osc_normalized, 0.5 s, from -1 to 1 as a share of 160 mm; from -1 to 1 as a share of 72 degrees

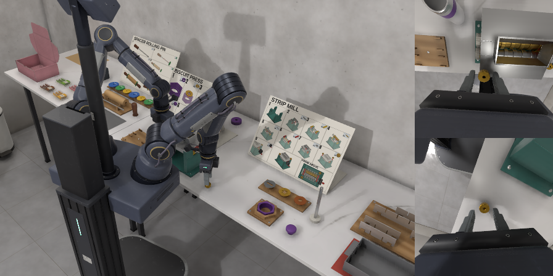R 234 -303 50, 0 0 -100, 95 31 0, 41. L 304 -32 151, 0 -1 -100, -24 -97 1, 40. Base. Camera -879 -945 1148, 71 41 -57, 50 -87 0

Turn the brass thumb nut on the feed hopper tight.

[0.000, 0.000, 0.000, 0.000, 0.000, 0.000, 0.25, 0.003, 0.003, -0.003, 0.001, 0.001, 0.793, 0.26, 0.000, 0.000, 0.000]
